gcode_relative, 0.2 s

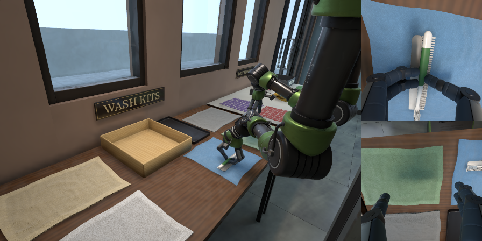R 378 -360 153, 0 0 -100, 0 100 0, 126, tips 0 -75 146, 12 74 147, -12 74 147. L 359 -69 12, 2 0 -100, 100 -3 2, 8, tips 0 13 129, 12 -12 130, -12 -12 130. Base. Camera 52 669 546, 58 -71 -41, -76 -64 4

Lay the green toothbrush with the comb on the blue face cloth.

T2 G91 G1 X0.3 Y0.6 Z-1.6 A0.0 B0.0 C0.0 S4.2
